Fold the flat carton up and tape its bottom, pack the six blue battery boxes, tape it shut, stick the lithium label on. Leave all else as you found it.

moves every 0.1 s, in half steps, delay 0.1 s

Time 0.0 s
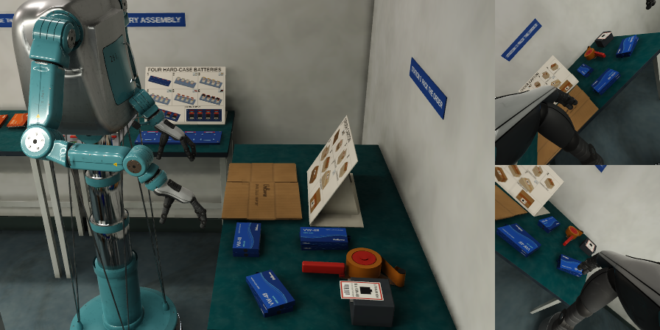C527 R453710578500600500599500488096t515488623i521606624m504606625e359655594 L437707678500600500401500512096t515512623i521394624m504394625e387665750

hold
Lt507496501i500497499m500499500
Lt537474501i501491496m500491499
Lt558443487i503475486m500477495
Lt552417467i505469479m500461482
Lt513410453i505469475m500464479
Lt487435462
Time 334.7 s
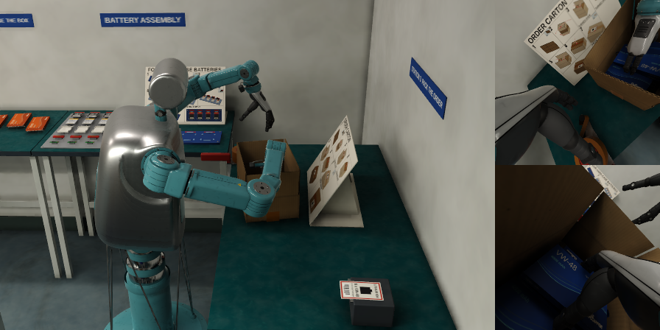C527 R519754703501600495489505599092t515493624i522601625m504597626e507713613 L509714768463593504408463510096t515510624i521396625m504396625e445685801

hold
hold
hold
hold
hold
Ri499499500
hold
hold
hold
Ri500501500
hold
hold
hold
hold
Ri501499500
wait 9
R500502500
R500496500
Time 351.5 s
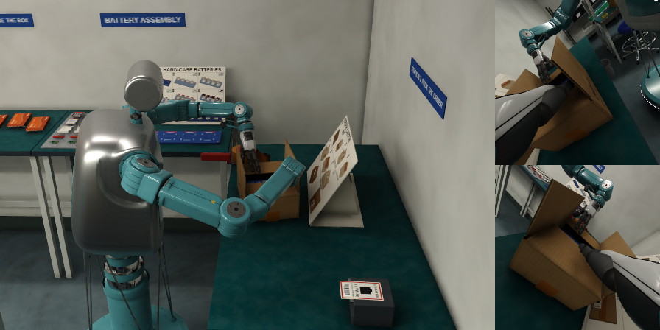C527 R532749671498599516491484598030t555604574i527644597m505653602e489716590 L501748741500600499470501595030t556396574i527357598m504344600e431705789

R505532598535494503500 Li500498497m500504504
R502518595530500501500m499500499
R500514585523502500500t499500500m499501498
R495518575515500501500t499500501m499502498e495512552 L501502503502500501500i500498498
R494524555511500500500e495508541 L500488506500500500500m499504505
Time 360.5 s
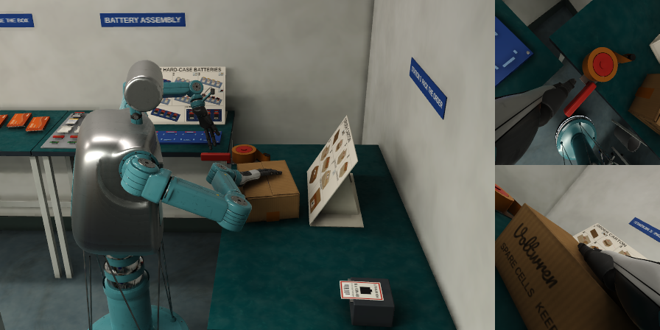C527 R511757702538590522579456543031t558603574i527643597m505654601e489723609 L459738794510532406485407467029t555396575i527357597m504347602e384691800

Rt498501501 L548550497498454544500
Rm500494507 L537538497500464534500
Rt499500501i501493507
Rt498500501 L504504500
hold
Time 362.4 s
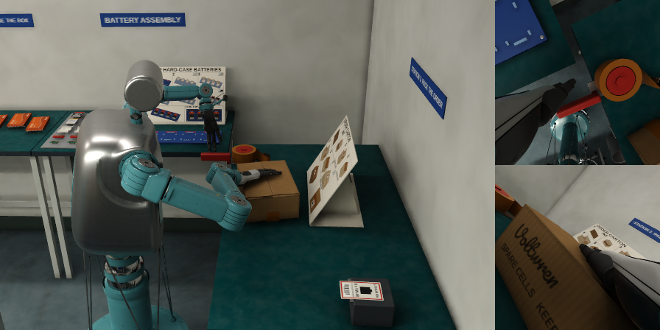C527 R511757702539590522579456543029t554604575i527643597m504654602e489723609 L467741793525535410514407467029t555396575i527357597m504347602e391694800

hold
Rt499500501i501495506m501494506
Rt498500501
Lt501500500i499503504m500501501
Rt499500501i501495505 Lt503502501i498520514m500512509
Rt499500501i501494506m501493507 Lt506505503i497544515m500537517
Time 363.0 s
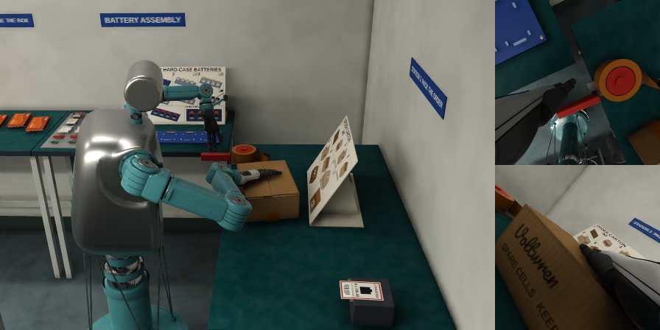C527 R511757702538590522579456542029t554604574i527643597m504654602e489723609 L467741793525535410514407467029t556396575i527358599m504347603e391694800

Ri501495505 Li497554505m501557511
Rt499500501 Lt506505503i498543495m501553499
Lm500533493
hold
Rt500499501 Lm500505498
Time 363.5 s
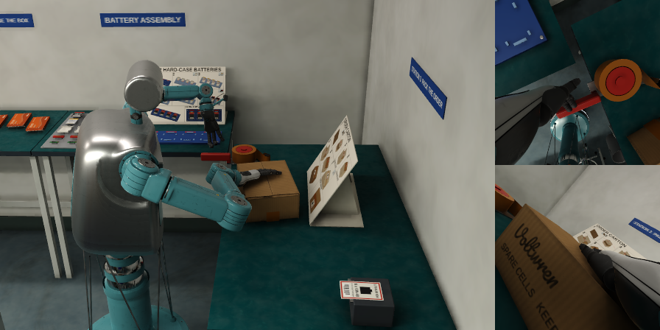C527 R511757702539590522579456543029t555604574i527643597m504653602e489723609 L467741793525535410514407467000t563402579i523419606m505413612e391694800

Lt502503501
L501528496t501502501
L502570490
L502596484e509512499
Rt500500501m500493507 L500598478
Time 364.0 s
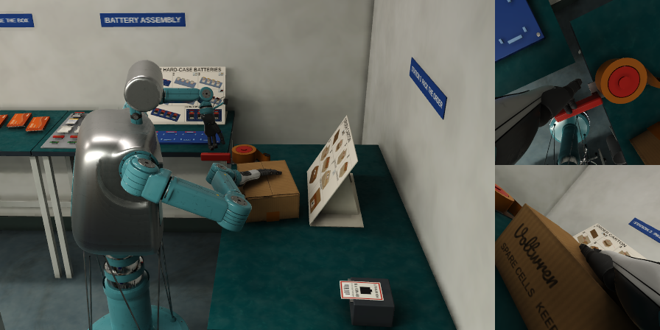C527 R511757702538590522579456543029t554604574i527643597m505653602e489723609 L467750792525535410514407467000t565405580i523420605m505416611e392696800

L500572466
Rm500493508 L498544450
Rt500499501 L497516445
Rt501499501m500493508 L498504448
Rt501499501 L499502463
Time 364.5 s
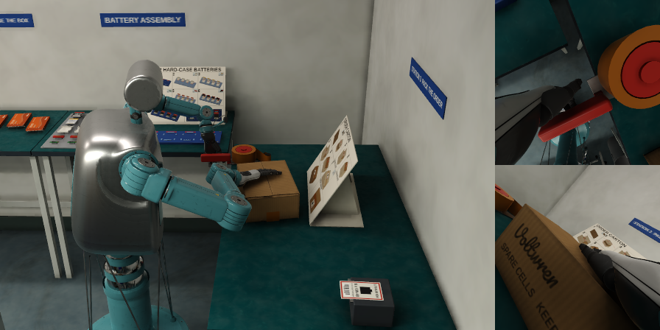C527 R511757702539590522579456542029t554604574i527643597m505654602e488722609 L466763781525535410514407467000t565405580i523420605m505416611e391696800

L500502483
Ri500495505m500493507
Li500501499m500502499
Li500513492m500514492
Rt501499501 Lm500514492
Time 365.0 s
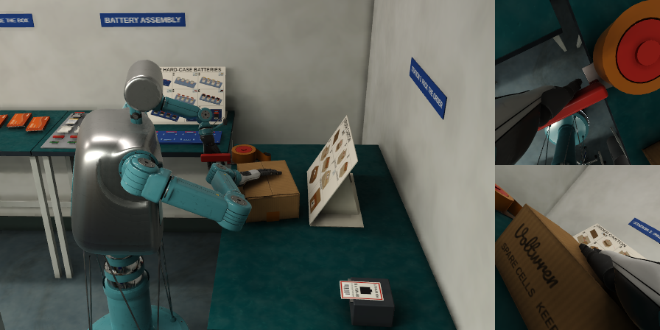C527 R511757702539590522579456543029t555604574i527643597m504653602e488722609 L466763777525535410514407467000t565405580i523423603m505420609e390696800

Li499512492m500514492
Li499510491m500512490
Rt502499501 Li500509491m500510490
Ri500496505 Li500508490m500509489
Li500501499m500501499
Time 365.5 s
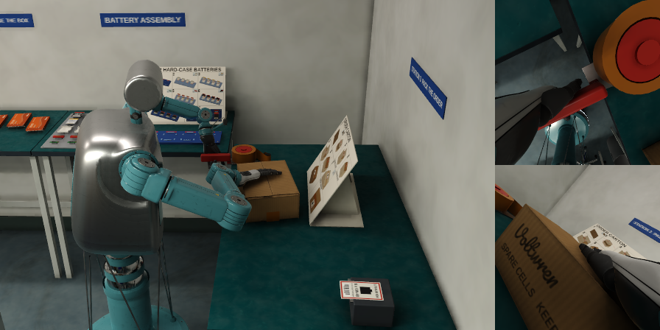C527 R511757702539590522579456543029t556604574i527643597m504653602e488722609 L466763777525535410514407467000t565405580i523441589m505440593e390696800

Rt503498501 Li500502498m500502498
Rt502498501i500496504 Li500502497m500502497
Rt502499501
Li500503495m500504495
Rt501499501 Li500503495m500503494
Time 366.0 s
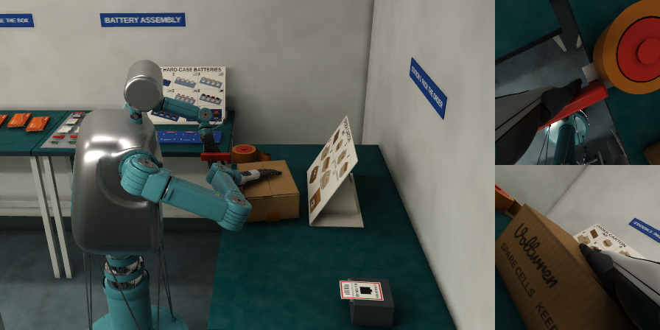C527 R511757702538590522579456543030t556604574i527643597m505654602e488722609 L466763777525535410514407467000t565405579i522443587m505443589e390696800

Rt502499501m500493508 Li500503495m500503495
Li500503495m500503495
L500502500i500503495m500502495
Rt501499501m500493507 Lm500502495
Rm500492508 Li500503495m500502495
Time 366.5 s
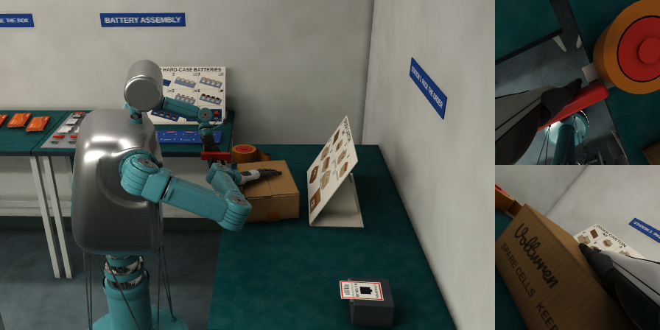C527 R511757702539590522579456543030t556604574i527643597m504654602e488722609 L466763777525535410514407467000t566405579i522447584m505447580e390696800

Rm500492507 L500502500m500501495
Lm500501495
L500504500i500502495m500501495
Rm500492508 Li500502495m500501495
Rm500491509 Li500502495m500501495
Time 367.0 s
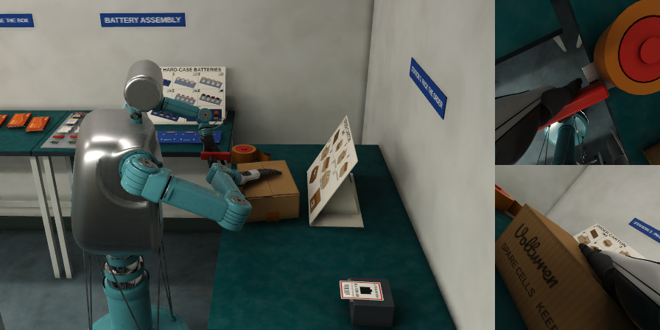C527 R511757702538590522579456543030t556604574i527643597m504653601e488722609 L466764777526535410514407467000t566405579i522449581m505449576e390696800

L501500498i500502495m500501495
Rt500499501 Li500502495m500501495
Li500502495
Rm500491510 L501496498i500502495m500501495
L501480498
Rt501499501i500496505 L501460498i500502495m500501495
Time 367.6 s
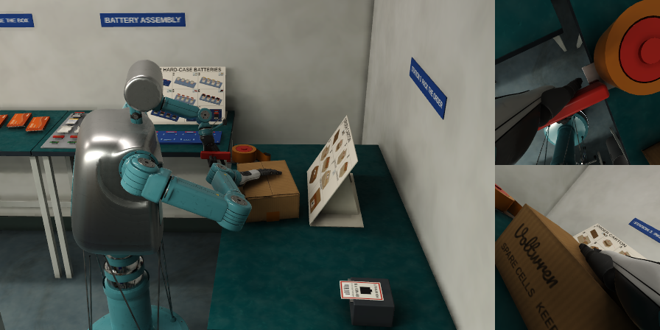C527 R511757702538590522579456543030t555604574i527643597m504653602e488722609 L466762777526535410514406468000t566405579i522452580m505451574e389696800

Rt502499501m500492509 L502442501m500501495
L502428501i500502495
Rt500499501i500496504m500492508 L501418503m500500495
Ri500495504m500493507 L501412503i500502495m500500495
L504404501m500500495
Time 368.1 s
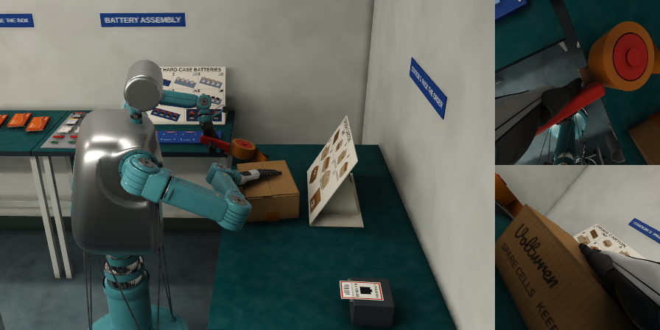C527 R511757702539590522579455543030t555604574i527643597m504653602e488723609 L466744777525535410516407468000t564403578i522453579m505454571e386692800

Rt501499501i501496504m500492508 L508400501502504494500m500500495
Rt503498501 L518418505509516482500i500502495m500499494
L529440507518528470500m500499494
Rt502499501 L537456510523538462500i500501494
Ri500496505 L541464511526542459500i500501494m500499494
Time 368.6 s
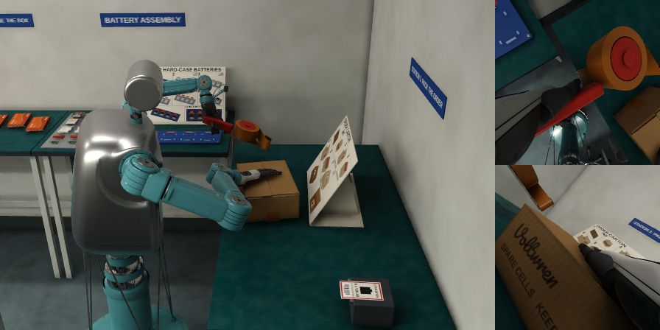C527 R511757702539590522579456543030t556603574i527643597m504653602e488722609 L471725779515541410493410457000t563403579i522455578m505456570e389690800

Rt500499501 L541468509529544458500
Rt498500501 L541468509531542458500
Rt495501501i500496504 L541466509531542458500i501501494
Rt498500501 L540466509532542461500m501499494
Rt497500501m500493507 L540466507533542463500e522492500
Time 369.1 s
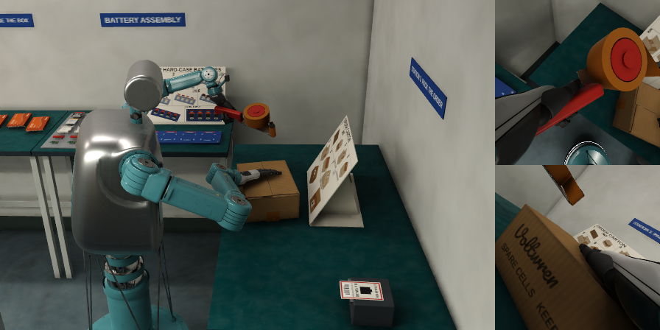C527 R511757702539590522579456543029t554604574i526643597m504653602e488722609 L481717781499562422446434448000t563403579i522455578m505456570e397691800

Rt497500501 L538466506535542464500i500501494
Rt499500501 L538464508535542464500
Rm501492508 L538466506535542464500
L536466505537540465500m500499494
Rt498500501i501496504 L536466505538540467500
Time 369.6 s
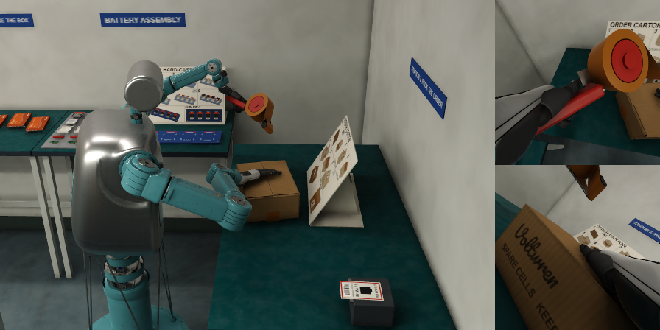C527 R511757702539590522579456543029t554604574i526643597m504653602e489723609 L490709784495585448413471460000t563404579i522456578m505457570e404690800

L536466505540540468500
L537468503542538469500m500499494
L535468503541538471500i501501494
L533468504543536471500
Rm502493508 L533470504543534471500
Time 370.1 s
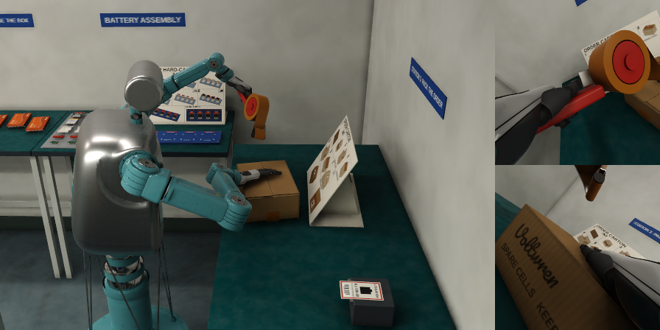C527 R511757702539590522579456543029t553604574i526643597m504653602e489723609 L500701787507599485401506490000t564404579i522457578m505457569e409689799

Ri501496505 L533470502545534472500i500500493m501499493
L533470502546534475500
Rm502493507 L532470495545530477500
L530470466534520483500i501500493e517490496
Ri501496504 L530468432523512491500
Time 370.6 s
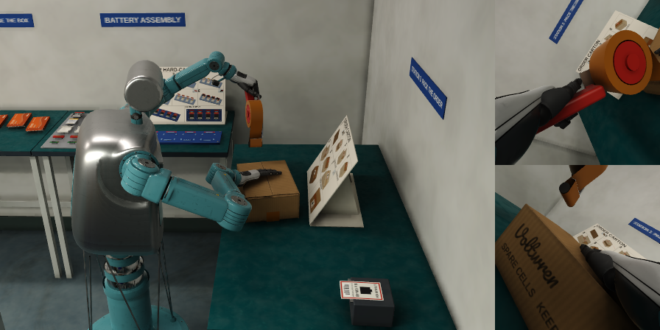C527 R511757702539590522579456542029t553604574i527643597m504653602e489723609 L509694786528593522406523524000t565405579i521457578m505458569e412688798

Rm501492507 L527466406514506497500
L526466392508502501500
L526464388506500502500
Rm501491509 L524464385506500502500
L524468387506500500500e579462449
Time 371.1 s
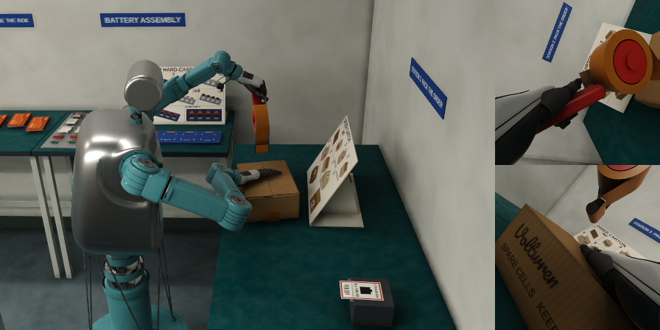C527 R511757702539590522579456543029t553604574i527643597m504653601e489723609 L516685759529590532406520529000t565405579i522457578m505458569e431682790

L524472387506500500500e575460443
L522480386508500501500e574460434
L519488383510500502500e573466425
Rm501491510 L517496382512500502500e567466420
L516502380513500501500
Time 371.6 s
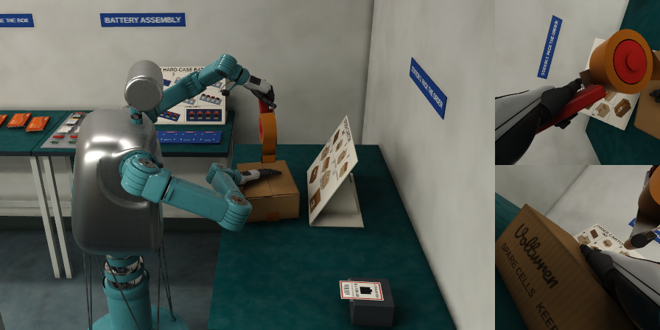C527 R511757702539590522579456543029t553604574i527643597m504653602e489723609 L521680729528586542406515531000t566405579i522457578m505458569e450672772

Rm501492509 L516506380513500501500
L513508381510500502500
L513508387510500502500
Rt499500500 L512506402510502502500
Ri502496504 L507502436
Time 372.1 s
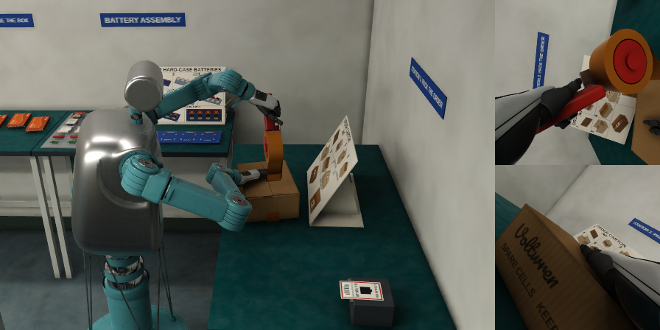C527 R511757702539590522579456543029t553604574i527643597m504653602e489723609 L524682699526580554406510532000t566405579i522457578m505458569e463666746

Rm501492508 L504500472500500500500
Rt500500501
Ri501497504 L501500498
hold
Rt498500501
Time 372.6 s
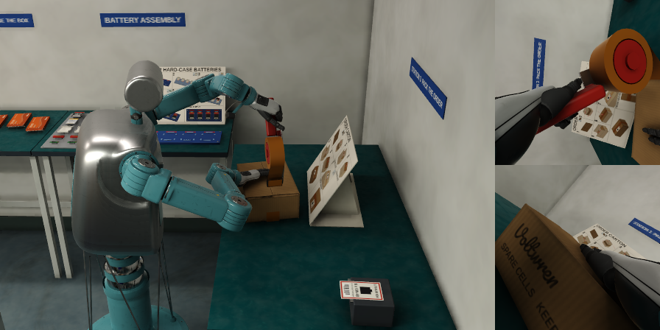C527 R511757702539590522579456542029t553605574i527644597m505653602e489723609 L524683695526579555406509532000t566405579i522457578m505458569e464666742

Rt497500501
Ri501498503 L504508478504502501500
L507524443511502504500e511494438
L509542426516502504500e511492421
Ri500497504 L506552438516502504500e504486433
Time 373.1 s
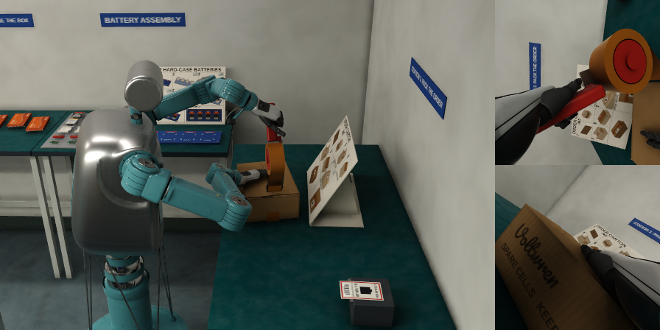C527 R511757702539590522579456543029t552605574i527644597m505653602e489723609 L526687686525575561406504534000t566405579i522457577m505458569e465665732

Ri500497503e499498502 L503560463512502502500e498488454
L503564482508500501500e502502473
L501556503506500502500
L500532522
L497514537
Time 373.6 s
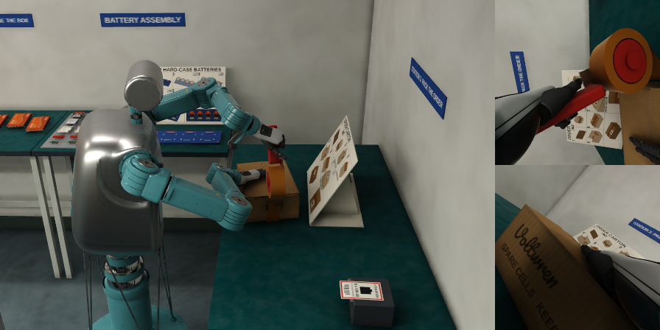C527 R511757702539589522579455543028t551605574i527643598m504653603e489722609 L526701683525569569406499534000t566405579i522457577m505458569e466666727

Ri500498501 L496504545
Ri500498501m501493507 L497500548
Ri500498501 L496500550
Ri500498500 L498500540i500501494
Ri500499499 L500500523
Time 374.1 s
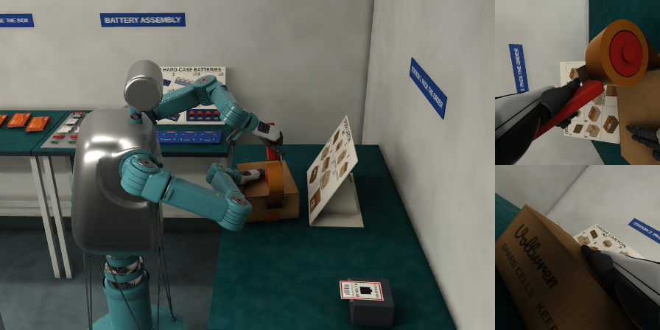C527 R511757702539590522579455543028t551605574i527643598m504653602e489722609 L525702693525571566406501534000t564403577i522457577m506458570e465667738

Ri500499499
Ri500498500m501493507 Li500501494
Ri500501498
Ri500501497 L500496506
Rt499499502i500498502 L500480506
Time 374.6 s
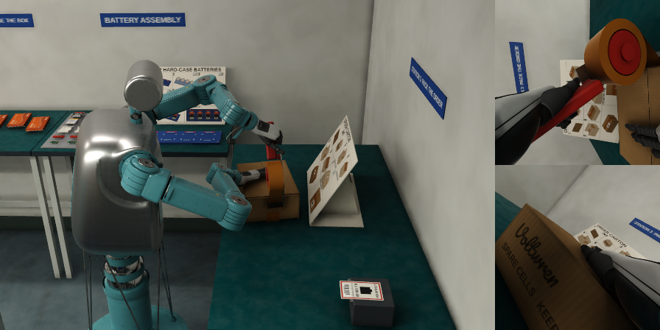C527 R511757702538590522579456543029t551605574i527644594m504654601e489722609 L524702694525571565406501534000t564402576i522457576m506458570e464667739

Ri500500501m501492509 L502464507
Ri500502500 L501458509504500501500e488472498
Rt500500501i500499503m500491509 L499462513498500499500
Rm500491510 L500474523494500500500
Rt499500501i500498503 L498492533489502500500i500501494
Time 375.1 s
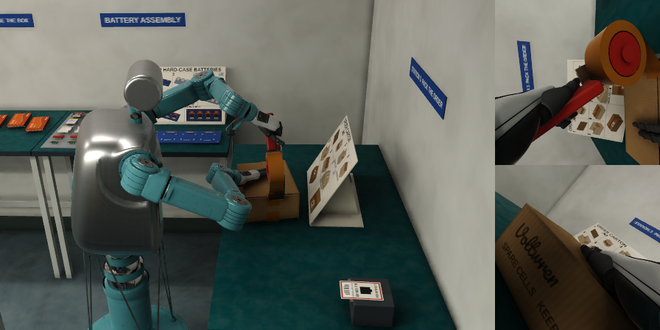C527 R511757702538590521579456543029t551605575i527644595m504654601e488722609 L524693696525574562406504534000t564403577i522457576m505458570e462662742

Rt499500500m501491510 L498506540487502499500
Rm501491509 L497512542485500499500
Ri500498502m501492508 L497518542487500499500
Ri500498503 L496520539487500499500m500498493
Rm501490510 L496520539485500499500i500500494
